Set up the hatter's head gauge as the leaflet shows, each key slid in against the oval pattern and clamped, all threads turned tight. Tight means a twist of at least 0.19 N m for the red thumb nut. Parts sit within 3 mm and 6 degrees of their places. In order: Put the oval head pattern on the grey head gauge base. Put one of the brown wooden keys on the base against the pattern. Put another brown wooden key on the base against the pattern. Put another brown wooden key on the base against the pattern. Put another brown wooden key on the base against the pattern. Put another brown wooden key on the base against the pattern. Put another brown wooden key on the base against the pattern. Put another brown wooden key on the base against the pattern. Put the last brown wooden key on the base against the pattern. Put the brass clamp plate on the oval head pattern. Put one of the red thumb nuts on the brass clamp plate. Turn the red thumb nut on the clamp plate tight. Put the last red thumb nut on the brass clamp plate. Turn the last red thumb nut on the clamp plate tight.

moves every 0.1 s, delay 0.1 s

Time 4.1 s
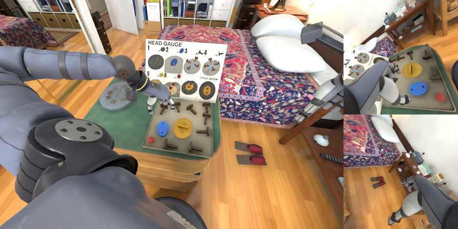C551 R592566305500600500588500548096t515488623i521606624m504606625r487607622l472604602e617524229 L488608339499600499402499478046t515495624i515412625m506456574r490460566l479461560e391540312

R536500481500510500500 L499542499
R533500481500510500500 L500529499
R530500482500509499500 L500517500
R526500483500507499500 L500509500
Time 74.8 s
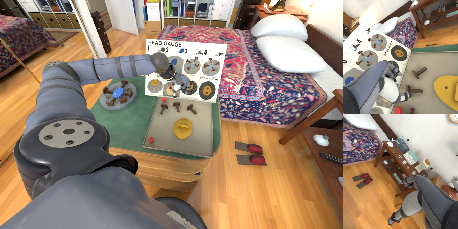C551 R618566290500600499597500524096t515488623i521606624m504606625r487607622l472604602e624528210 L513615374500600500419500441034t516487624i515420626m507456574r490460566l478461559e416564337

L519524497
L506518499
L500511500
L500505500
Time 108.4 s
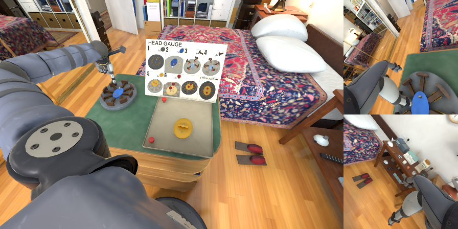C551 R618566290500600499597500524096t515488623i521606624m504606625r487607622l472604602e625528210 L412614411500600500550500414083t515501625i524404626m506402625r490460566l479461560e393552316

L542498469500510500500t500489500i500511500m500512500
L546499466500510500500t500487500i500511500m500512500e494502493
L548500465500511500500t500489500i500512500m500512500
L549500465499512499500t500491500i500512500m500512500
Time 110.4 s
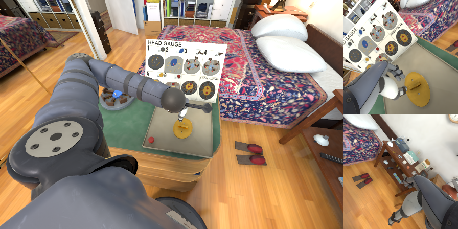C551 R618566290500600499597500524096t515488623i521606624m504606625r487607622l472604602e624528210 L511619341500600500475500403021t515471624i524435625m506435625r490460566l479461559e429562344

L501510499
L499505500
hold
hold
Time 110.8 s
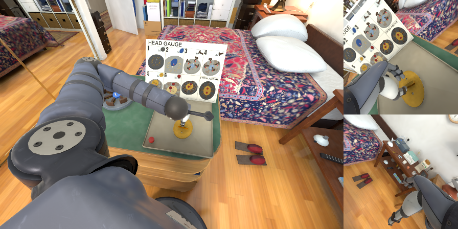C551 R618566290500600499597500524096t515488623i521606624m504606625r487607622l472604602e625528210 L513625340500600500474500403022t515471624i524435625m506435626r490460566l478461559e431565345

hold
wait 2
L500505500500501500500
L500511500
L500516500
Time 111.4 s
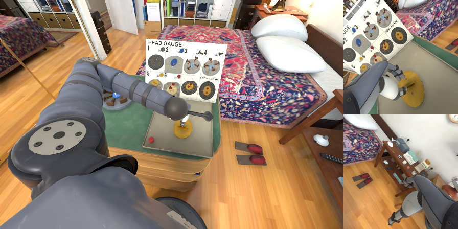C551 R618566290500600499597500524096t515488623i521606624m504606625r487607622l472604602e624528210 L512626341500600500473500404022t515471624i524435625m506435626r490460566l478461559e431565345

L500517500
L500514500500501500500
L500510500
L500505500
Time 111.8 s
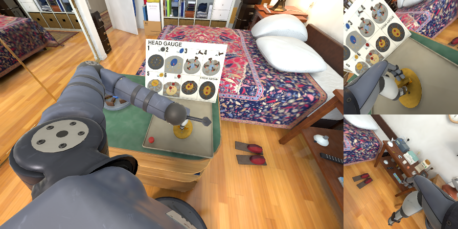C551 R618566290500600499597500524096t515488623i521606624m504606625r487607622l472604602e624528210 L512632340500600500473500404022t515471624i524435625m506435626r490460566l478461559e431568344

L500503500
hold
hold
hold
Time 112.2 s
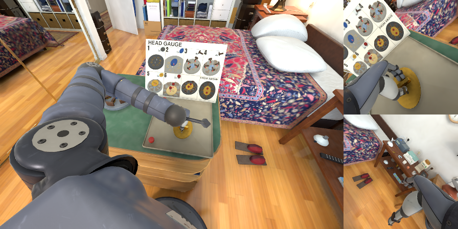C551 R618566290500600499597500524096t515488623i521606624m504606625r487607622l472604602e624528210 L512634341500600500472500404022t515471624i524435625m506435626r490460566l478461559e431569344

Lt500496500i500504500m500506499
L500500499500499500500
Lt500496500i500504500m500505500
L500500500t500496500i500504500m500504500
Li500504500m500504500
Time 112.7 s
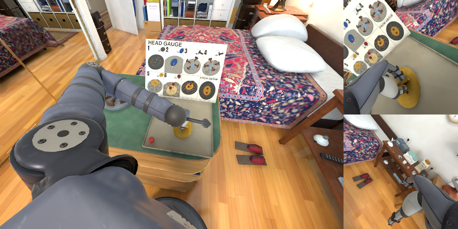C551 R618566290500600499597500524096t515488623i521606624m504606625r487607622l472604602e624528210 L513634340500600500473500404013t515468624i524439625m506440625r490460566l478461559e432569344

Lt500496500i500504500m500505500
Lt500501500m500499500
Lt500496499i500501500m500502499
Lt501491497i499503498m500504497r500500497l501500498
Lt501488496i499504498m499506497
Lr500500497l501500497
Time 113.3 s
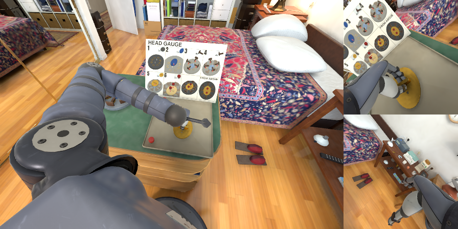C551 R618566290500600499597500524096t515488623i521606624m504606625r487607622l472604602e624528210 L513634341500600500473500404009t515466624i524442625m507442625r490460565l479461559e432569344

Li499505499r500500497
L500499500l501500498
L500497500r500500497l500500498
L500491500
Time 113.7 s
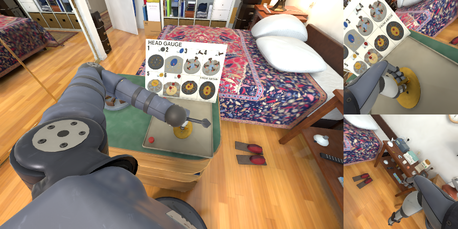C551 R618566290500600499597500524096t515488623i521606624m504606625r487607622l472604602e624528210 L512634340500600500473500404008t515465624i523442625m506443625r490460561l479461556e432569344

L500483500500501500500i499505498r500499497l500500498e496491501
L499470500e495484501
L496459502r500499498l500499498e491479500
L483459511500499500500
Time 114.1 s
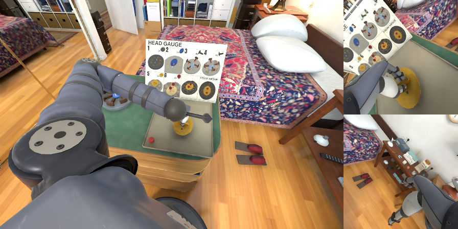C551 R618567290500600499597500524096t515488623i521606624m504606625r487607622l472604602e624528210 L512625340500600500472500404008t515465624i523442625m506443625r490459558l479460553e430565344

L467467521r500499498l500499498
L456480528500499500500
L451491530500498499500
L450497531t500490497m500505498r499499499l500499499
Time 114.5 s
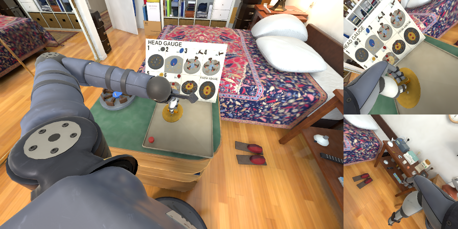C551 R618566290500600499597500524096t515488623i521606624m504606625r487607622l472604602e625528210 L497613350500600500474500403008t515465624i523442625m506443625r490458556l478459551e413557336

L451499532500498500500
L451499531
L450499531500498500500
L450499531
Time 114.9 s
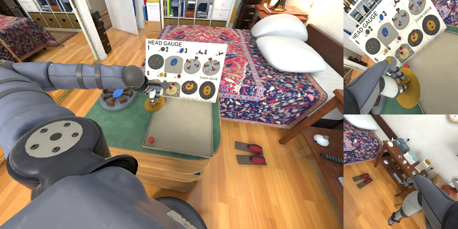C551 R618566290500600499597500524096t515488623i521606624m504606625r487607622l472604602e624528210 L475613364500600500476500403008t515465624i523442625m506442625r490458556l478458550e394553318

L450498531501498500500e481497470
L450498531
L451498531500498500500
L450499531
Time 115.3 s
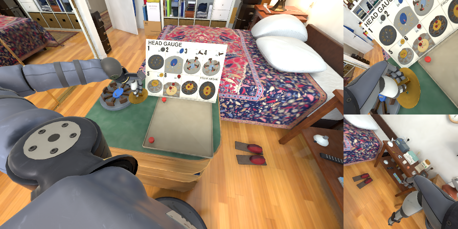C551 R618567290500600499597500524096t515488623i521606624m504606625r487607622l472604602e625528210 L453613377500600500479500402008t515465624i523442625m506442625r490458556l478458550e386551304

L450499531500498500500
L451499531501498500500
L453501530e500502500
L459507526501499500500e501505503
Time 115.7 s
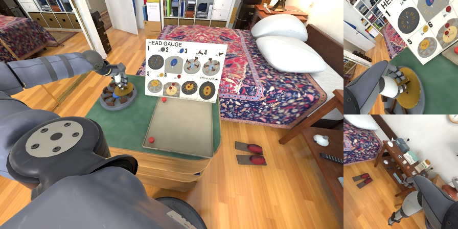C551 R618566290500600499597500524096t515488623i521606624m504606625r487607622l472604602e625528210 L431614391500600500481500402008t515465624i523442625m506442625r490458556l478458550e384549300

L469512520
L481514512500499501500
L492512504
L499507500
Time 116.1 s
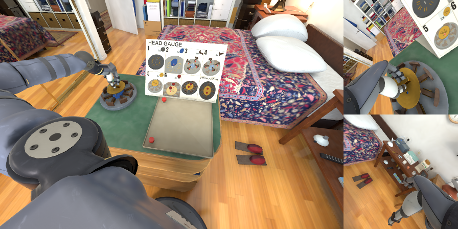C551 R618566290500600499597500524096t515488623i521606624m504606625r487607622l472604602e625528210 L419619398500600499482500402008t515465624i523442625m506442625r490458556l478458550e385550302

L500503499
hold
L500499500
hold
hold
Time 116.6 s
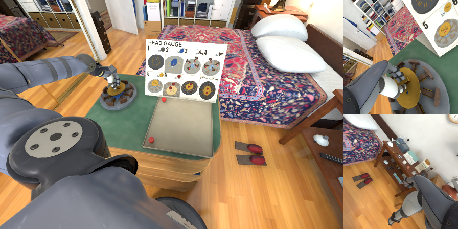C551 R618566290500600499597500524096t515488623i521606624m504606625r487607622l472604602e625528210 L419621398500600500483500402008t515465624i523442625m506442625r490458556l478458550e385550303

hold
hold
hold
L500497499
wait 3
L501499499
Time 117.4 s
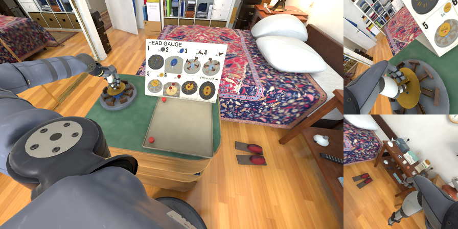C551 R618566290500600499597500524096t515488623i521606624m504606625r487607622l472604602e625528210 L419621398500600500483500402008t515465624i523442625m506442625r490458556l478458550e385550303

L501501499
L500502499
L500502500
L500502500500501500500
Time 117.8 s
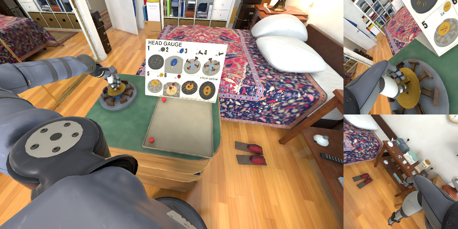C551 R618566290500600499597500524096t515488623i521606624m504606625r487607622l472604602e625528210 L419622398500600500483500402008t515465624i523442625m506442625r490458556l478458550e385550303

L500502499
L500501499
L501502499
L501503499
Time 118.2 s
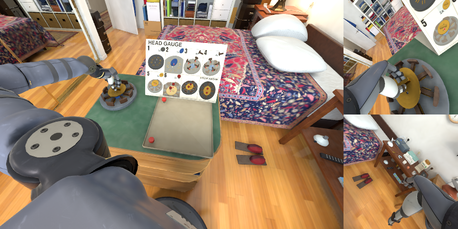C551 R618566290500600499597500524096t515488623i521606624m504606625r487607622l472604602e625528210 L419623398500600500482500402008t515465624i523442625m506442625r490458556l478458550e385550304

L501503500
L500503500
L500503499
L500502499
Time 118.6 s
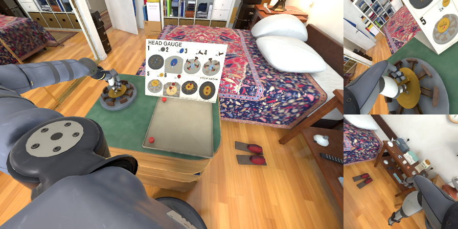C551 R618566290500600499597500524096t515488623i521606624m504606625r487607622l472604602e625528210 L419626398500600500482500402008t515465624i523442625m506442625r490458556l478458550e386550304

L500502500
hold
hold
hold
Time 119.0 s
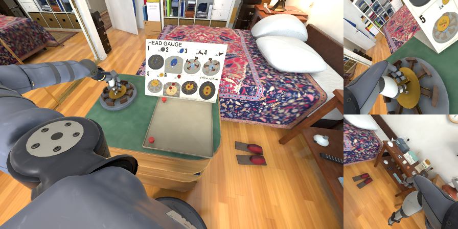C551 R618566290500600499597500524096t515488623i521606624m504606625r487607622l472604602e625528210 L419627398500600500482500402008t515465624i523442625m506443625r490458556l478458550e386550305

L500500499500499500500t500495499i500503499m500503499
Lt501500500i500500501m500501500
L501499499t500501500i500498500m500498500
L501497499t500503500i500497500m500497500
L500492499t500504500i500496500m500496500
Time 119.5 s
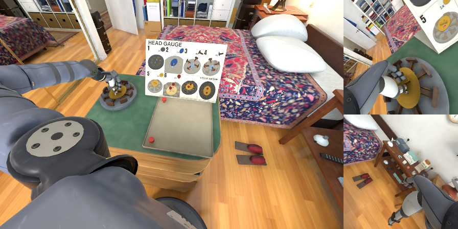C551 R618566290500600499597500524096t515488623i521606624m504606625r487607622l472604602e625528210 L419627398500600500483500402011t515467624i524441626m506442626r490458556l478458550e386550305

L501485498500501500500t500508500i500492500m500491500r500501502l500501501
L506475492500506500500t500508500i500490500m500490500r500502506l501502505
L511469484500511500500t500506500m500492500r500501505l501501504
L521475471500519500500l501502504e491500479
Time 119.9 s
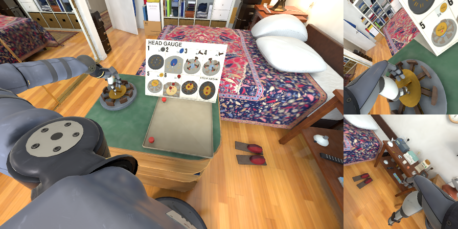C551 R618566290500600499597500524096t515488623i521606624m504606625r487607622l472604602e625528210 L420620397500600500479500402026t515474624i524433626m506433625r490459558l478460552e385549302

L529486460500526500500r500500502l500501504e490502475
L532494455500530500500t500501500r500500502l500501504e492503478
L533498454499531499500r500500502l500499503
L533500454499531499500r500500502l501500502
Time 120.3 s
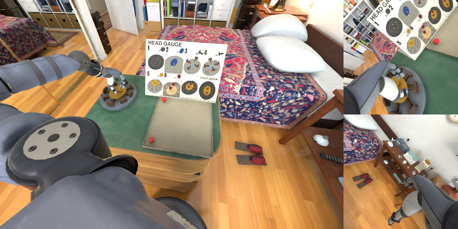C551 R618566290500600499597500524096t515488623i521606624m504606625r487607622l472604602e625528210 L431613381499600501446500416033t515477624i524429626m506429625r490459562l478461558e381550293

L533501454499530500500r500500502
L534501454499530500500r500500502
L534501454499531499500e499507497
L533501454499531499500e500509501
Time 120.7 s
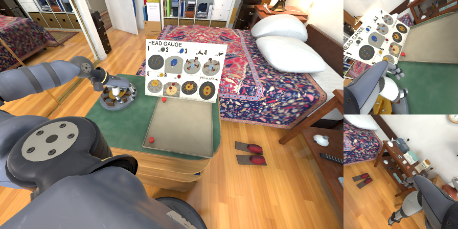C551 R618567290500600499597500524096t515488623i521606624m504606625r487607622l472604602e625528210 L446613362499600501414500448033t515477624i524429626m506429625r490459565l479461560e379550288

L533500454499530500500
L533500454499530500500r500501501
L533502454499530500500
L533504454499530500500
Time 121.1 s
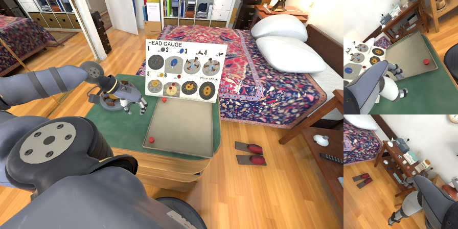C551 R618567290500600499597500524096t515488623i521606624m504606625r487607622l472604602e625528210 L461613342499600501400500492033t515477624i524429626m506429625r490459566l479461560e380552289

L532508456499529499500e509504528
L525516465499523499500
L517523476499516500500
L509522487500509500500
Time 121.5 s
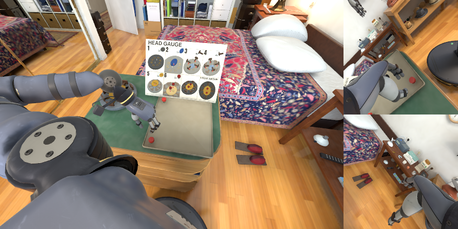C551 R618566290500600499597500524096t515488623i521606624m504606625r487607622l472604602e624528210 L474617324500600500405500533033t515477624i524429626m506429625r490460566l479461560e383553300

L503517495
L500510499
L500504500
hold
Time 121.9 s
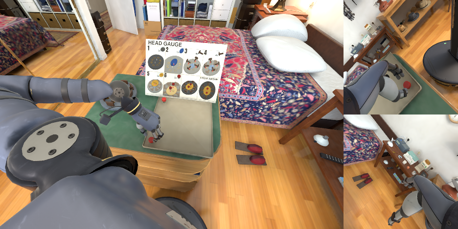C551 R618566290500600499597500524096t515488623i521606624m504606625r487607622l472604602e625528210 L477624320500600500408500540033t515477624i524429626m506429625r490460566l479461560e386553305

hold
L500500500
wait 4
L500501501
hold
L500500500
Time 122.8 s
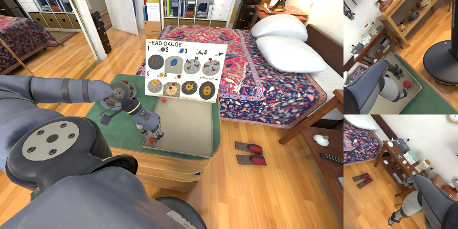C551 R618566290500600499597500524096t515488623i521606624m504606625r487607622l472604602e625528210 L477625321500600500408500540033t515477624i524429626m506429625r490460566l479461560e386553305

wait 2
L500506500
L500513500499501500500
L500515500
L500512500500501500500
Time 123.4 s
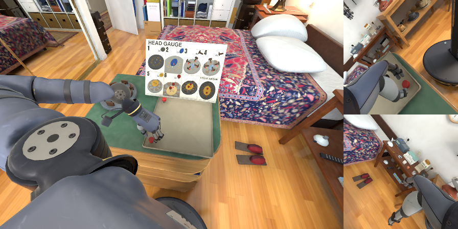C551 R618566290500600499597500524096t515488623i521606624m504606625r487607622l472604602e625528210 L477628320500600500409500541033t515477624i524429626m506429625r490460566l479461560e387553307

L500508500
L500504500
hold
hold
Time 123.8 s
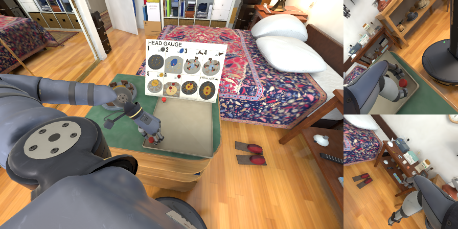C551 R618566290500600499597500524096t515488623i521606624m504606625r487607622l472604602e625528210 L477631321500600500409500541033t515477624i524429626m506429625r490460566l479461560e388553309

hold
L500500500500499500500t500495500i500506500m500505500
hold
Li500506500m500505500
Lt500496500i500506500m500505500
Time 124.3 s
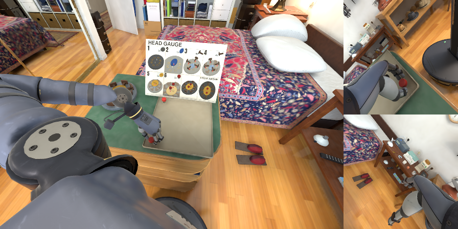C551 R618566290500600499597500524096t515488623i521606624m504606625r487607622l472604602e625528210 L477632321500600500409500541026t515474624i524434626m506433625r490460566l479461560e388553309

Lt500496500i500506500m500505500
Lt500501500i500501500m500505500
Lt501499499i500503499m500501499
Lt501493499i499505499m500502499r500500499l500500499
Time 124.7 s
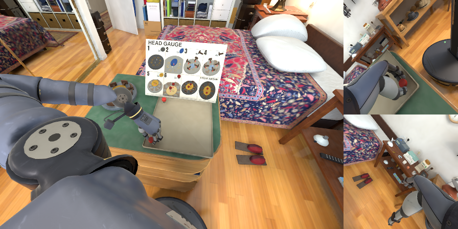C551 R618566290500600499597500524096t515488623i521606624m504606625r487607622l472604602e625528210 L477631321500600500409500541021t514473625i524438626m506437626r490460566l479461560e388553309

Lt501488497i499506498m500503498r500500497l500500497
Lt501490498l501500497
Lr500500497
Lt501491498r500500497l501499497
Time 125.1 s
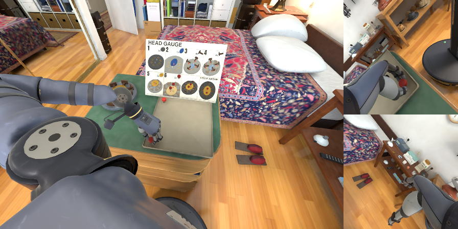C551 R618566290500600499597500524096t515488623i521606624m504606625r487607622l472604602e625528210 L477632321500600500409500541019t515472624i524438626m506438625r490460564l479461557e388553309

hold
Lr500500497l500500498
Lr500499497l500500498
L500499500
